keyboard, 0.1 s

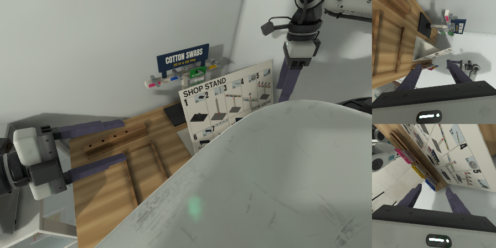R 317 326 412, 14 98 -11, 32 6 94, 81. L -166 323 217, 72 37 58, 10 -89 45, 85. Base. Head -46 50. Camera 574, 0 76 65, 100 0 0

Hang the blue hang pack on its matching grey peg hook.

R> d6 f13 s4 k1 e8 l2
